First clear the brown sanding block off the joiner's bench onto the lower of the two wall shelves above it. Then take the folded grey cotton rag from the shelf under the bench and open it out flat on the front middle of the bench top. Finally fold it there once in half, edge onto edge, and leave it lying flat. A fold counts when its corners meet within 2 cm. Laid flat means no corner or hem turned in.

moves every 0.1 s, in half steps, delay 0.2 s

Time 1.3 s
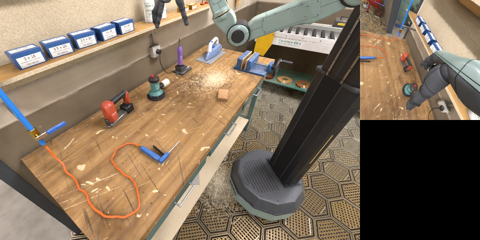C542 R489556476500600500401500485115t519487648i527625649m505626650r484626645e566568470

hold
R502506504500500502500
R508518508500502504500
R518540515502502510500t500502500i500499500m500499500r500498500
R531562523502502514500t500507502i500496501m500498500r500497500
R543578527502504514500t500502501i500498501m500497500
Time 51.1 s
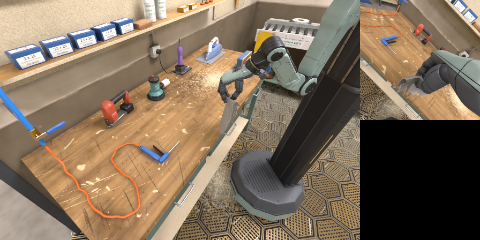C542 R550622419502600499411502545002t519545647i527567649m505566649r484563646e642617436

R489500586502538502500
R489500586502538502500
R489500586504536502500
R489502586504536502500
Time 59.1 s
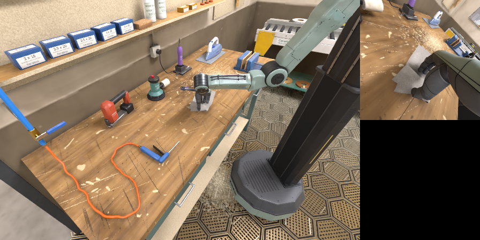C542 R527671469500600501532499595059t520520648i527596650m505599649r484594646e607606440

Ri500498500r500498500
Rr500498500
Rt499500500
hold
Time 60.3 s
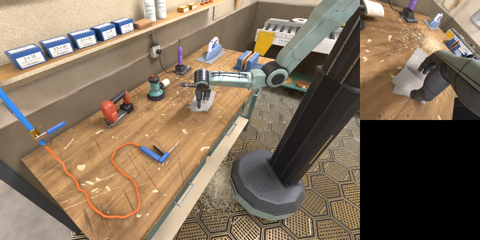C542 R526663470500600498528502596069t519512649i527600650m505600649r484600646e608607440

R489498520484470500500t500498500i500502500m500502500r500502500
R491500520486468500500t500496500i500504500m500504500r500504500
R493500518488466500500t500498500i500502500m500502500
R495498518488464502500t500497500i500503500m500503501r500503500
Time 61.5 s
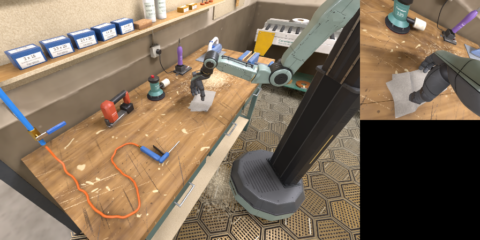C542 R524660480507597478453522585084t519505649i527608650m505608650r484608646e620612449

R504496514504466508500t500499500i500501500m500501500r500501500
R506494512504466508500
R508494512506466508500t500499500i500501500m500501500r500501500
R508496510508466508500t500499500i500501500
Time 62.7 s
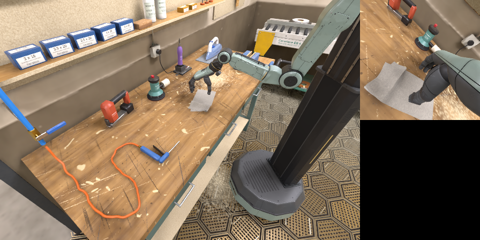C542 R528657487500600500405500533089t519502649i527610650m505610650r484611646e635616448

hold
hold
Rt500499500i499501500
Rt500497500i498504500m500488498r500493499
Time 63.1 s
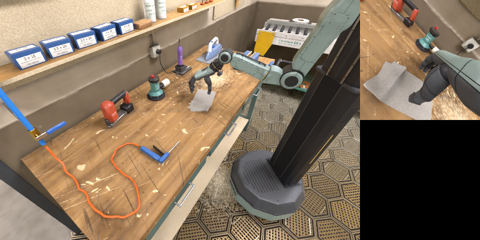C542 R528657488500600500405500532089t519502649i527610650m505610650r484611646e636616448

Rt500492500i495509500m501462482r500470491
Rt500488500i494512499m502447455r502445467
Rt501489499i495509498m502461448r503449442
Rm502483466r504473451
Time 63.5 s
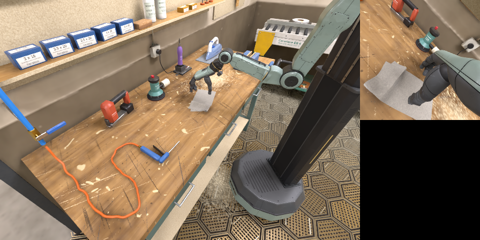C542 R528657488500600500405500532082t519494649i522620650m506569628r483575633e636616448

hold
Rm500499494r500499492
Rm500500495r500500494
hold
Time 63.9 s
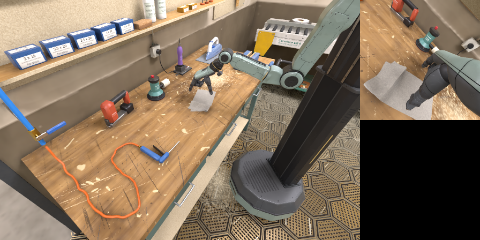C542 R528657488500600500405500532082t520487648i520625648m508552592r487548583e636616448

hold
hold
hold
hold
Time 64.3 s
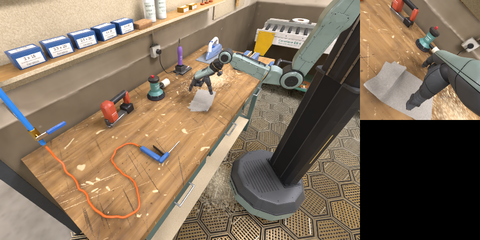C542 R528657488500600500405500532082t520487648i520625648m508552590r487548579e636616448

hold
hold
hold
hold
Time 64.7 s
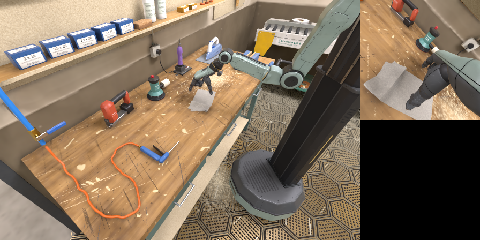C542 R528657488500600500405500532082t520487648i520625648m508552590r487548579e636616448

hold
hold
hold
hold
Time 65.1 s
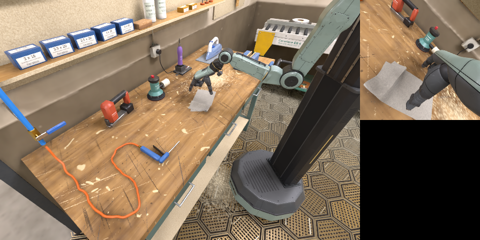C542 R528657488500600500405500532082t520487648i520625648m508552590r487548579e636616448

hold
hold
hold
Rt500501500i500494501
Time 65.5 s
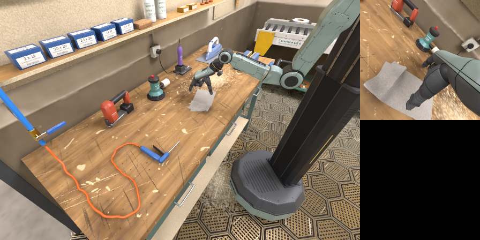C542 R528657488500600500405500532082t520487648i520625648m508552590r487548579e636616448

Rt500504501i500490501
Rt500507501i500489501
Rt500509501i500490501
Rt499510500i499490500
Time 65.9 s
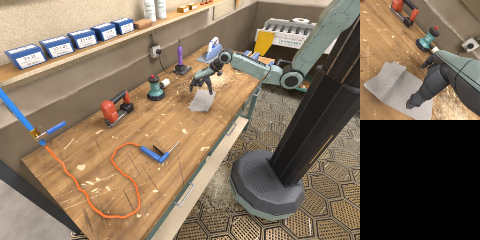C542 R528657488500600500405500532073t520491648i520614650m508552590r487548579e636616448

Rt499510500i499489500
Rt500511500i500490500
Rt500511500i500495500
Rt500511500i500495500
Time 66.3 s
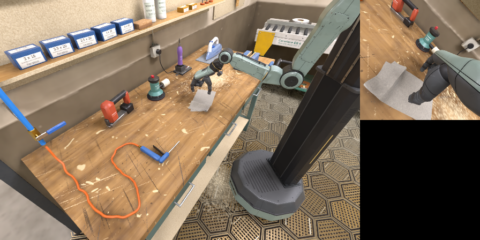C542 R528657488500600500405500532053t519505649i519601650m508552590r487548579e636616448

Rt500499500i500499500
Rt500502500i501494500m500500499r500500499
Ri500498500m500501500r500500501
Rt500504500i500498500m500500501r500500501
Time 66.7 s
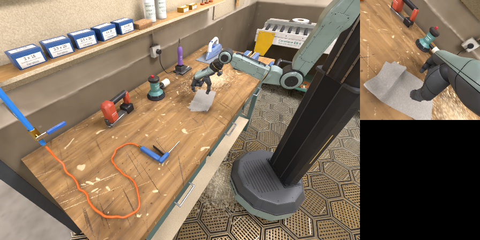C542 R528657488500600500405500532043t520512649i520595650m508552589r487548579e636616448

Rt500505500m500500501
Rt500502500i500498500
Rt500505499i500494499m500500497r500500498
Rt500502500i500501500m500500499r500500499
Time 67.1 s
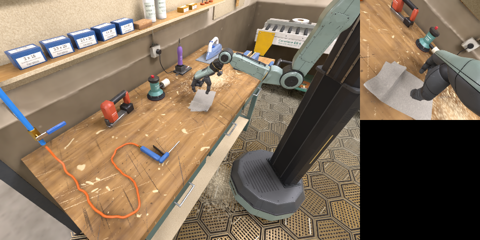C542 R528657488500600500405500532038t519516649i520593650m508553590r487548580e636616448

hold
Ri500503500m500500501r500500501
Rm500500501
hold
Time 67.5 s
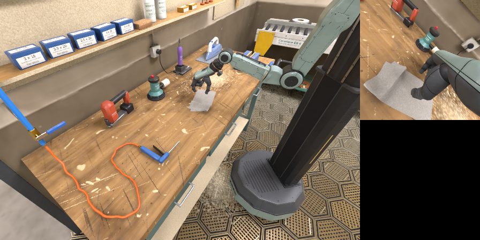C542 R528657488500600500405500532036t519518649i520594650m508553589r487548579e636616448

hold
R500508500
R502516502t500501500
R504530506500502500500t500503499i500498500
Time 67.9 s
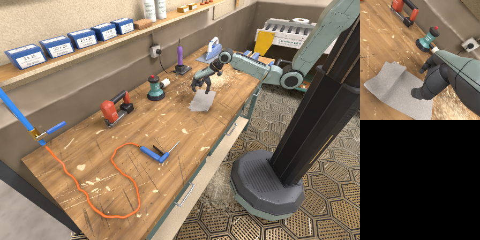C542 R528658488500600500405500532036t519518649i520594650m508553590r487548580e636616448

R506542510500504500500t500501500i500500501
R506546510
R504544508500502500500t500504500i500496500m500500499r500500499
R502534504t500499500i500499500m500500501r500501500
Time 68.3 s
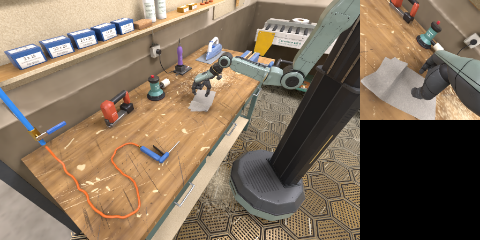C542 R529666489500600500406500534035t519519649i520594650m508553590r487548580e637616448

R502522502t500504499i500495499m500500499r500500499
R500510500t500499500i500500499m500500501r500500501
R502508500i500501500
hold
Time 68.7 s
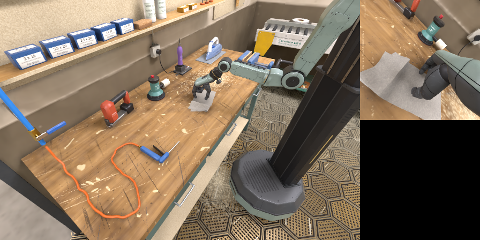C542 R529671490499600500406499534031t519521648i520591650m508552589r487548579e637616448

hold
R504506498t500502500i500499500
R506508498m500500499r500500499
R508508498t500506500i500494500m500500497r500500498
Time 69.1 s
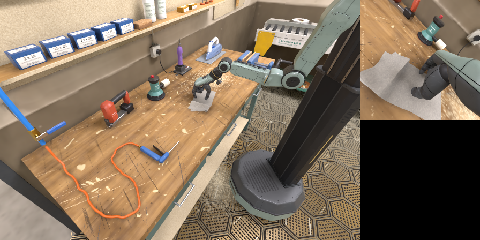C542 R529671490499600500406499534031t520521648i520591650m508552590r487548580e638616448

R510506496t501509499i501490499m500499496r500500496
R510508496t500509499i501489499m500500496
R508508498t500508499i501490499m500500496r500500496
R510506498t500507499i501492499m500500496r500500497
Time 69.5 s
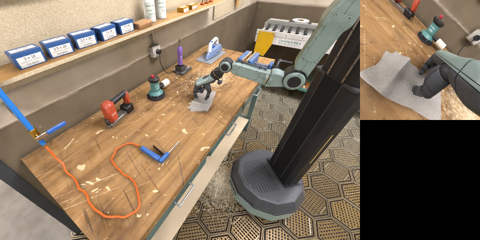C542 R530671489499600500406499534021t520529648i520585649m508552586r487548577e639616447

R510506496t501506499i501493499m500500496r500500497
R510506496t500505499i500494499m500500496r500501497
R510506496t500504499i500494499m500500496r500501497
R510506496t500504500m500500496r500501497
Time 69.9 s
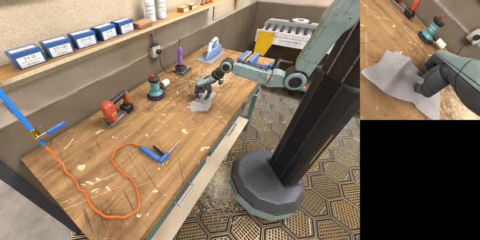C542 R532671489499600500406499534010t520536647i521578648m508552580r487549572e640617447

R508506498i500496500m500501497r500501497
R508504498t500503500i500496500
R508504496t500503500i501495500m500502499r500501498
R506506498t500504499i501495499r500502499
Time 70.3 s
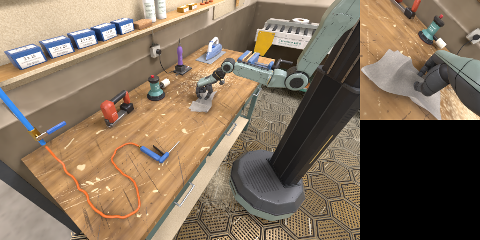C542 R534671488499600500406499534005t520540647i521574648m508553576r487550569e642617446

R504506498t500504499i501495499
hold
Rt500502500
Rt500502500i500498500
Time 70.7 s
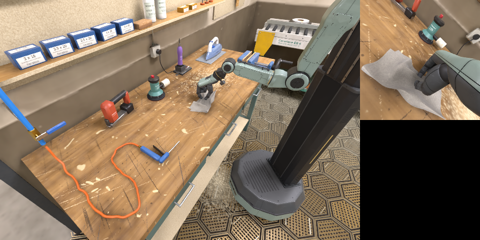C542 R534671488499600500406499534000t520543646i522570648m508554576r487552568e642617446

Ri500497500
Rt500503500
Ri500496500
Rt500503499i501496499
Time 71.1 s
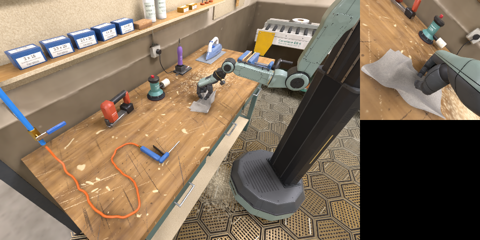C542 R534671488499600500406499534000t520544647i522569648m508554576r487552568e642617446

Rt500504499i501495499
R504504500t500504499
R504500500
R502496498
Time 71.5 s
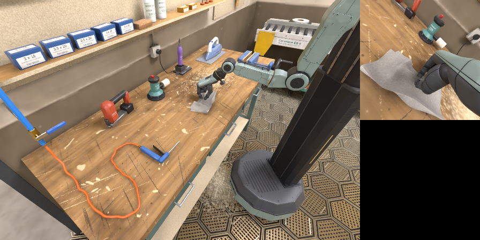C542 R534671488500600500406499534000t520547646i522566648m508554576r487552568e642617446

R500494498t500503500i500497499
R500492500
R500490500i500496499
R504484500t500503499
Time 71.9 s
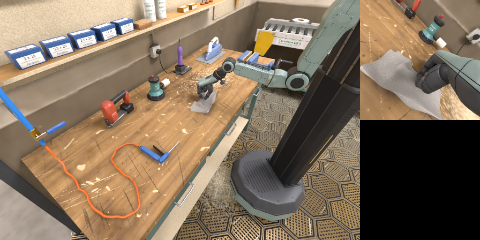C542 R534670488500600500406500534000t520547647i522567648m508554576r487552568e642617446

R508478498i501495499
R512470496t500504499
R514464496
R512466496
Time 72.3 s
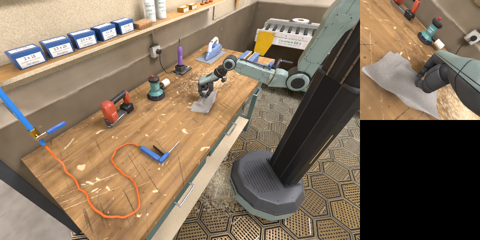C542 R536664487500600500406500534000t520547647i522566649m508554576r487552568e643617445

R508476496t500505499i500495499
R504488498
Ri501494498
Rt500507498i501493498
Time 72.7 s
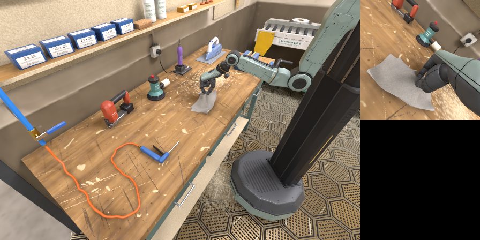C542 R538660487500600500406500534000t520547647i522566649m508554576r487552568e645617445

hold
hold
R506492498498504496500
R514482494498506494500
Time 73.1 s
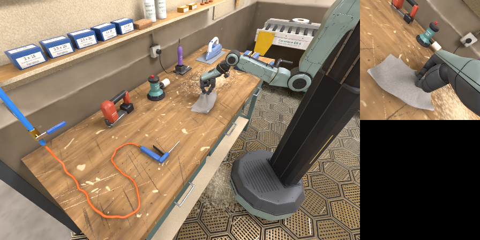C542 R538660487500600500406500534000t520547648i522565649m508554576r487552568e644617445

R526470487496510490500
R539466479494512486500
R549474471494512484500
R557488466493510482500
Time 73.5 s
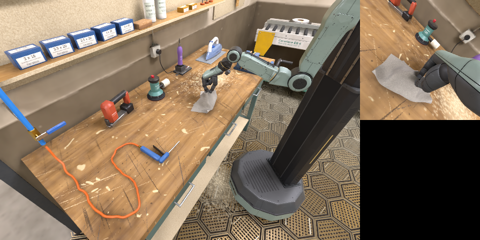C542 R545653483508600496410509542000t520547648i522565649m508554576r487552568e645617444

R559500464493510482500
R557510462492510484500
R555520464492508486500
R551528468492506486500
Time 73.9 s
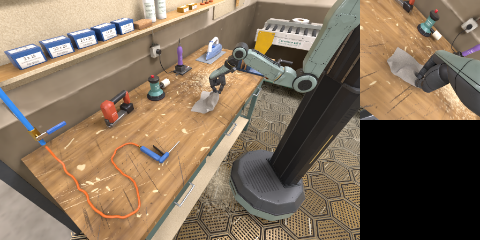C542 R556653476517598490414520547000t520547648i522566649m508554576r487552568e651618442

R543534471494506486500
R539538473494504488500
R531538479496502492500
R527540481496502494500
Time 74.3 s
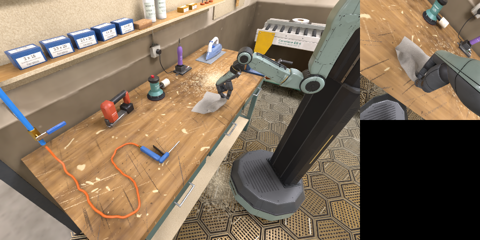C542 R567660469526595484418530549000t520547648i522566649m508554576r487552568e658618439

R520532485
R514524492498500498500
R506512496
R502504498500500498500
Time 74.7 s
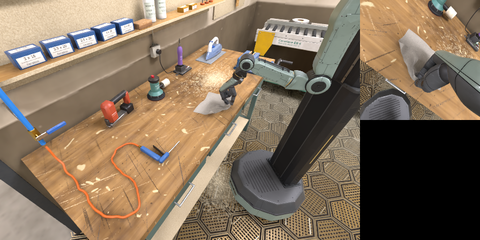C542 R572668465529594482420534549000t520547648i522566649m508554576r487552568e662617438

hold
hold
hold
R500498500i501494498m500499501r500499501
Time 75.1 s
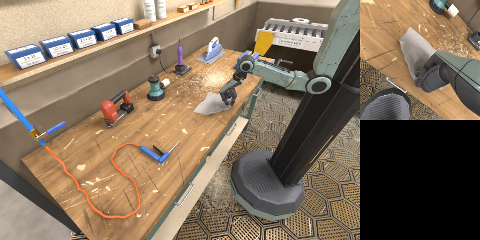C542 R572668465529594482420534549000t520547648i522566649m508554576r487552568e662617438

R500496500t500502499i500498499m500498504r500498505
R500496500t499496501i499504501m500500507r500499507
R500496500t499495501i499505501m500499508r500497509
R500496500t500491501i499508501r500498507
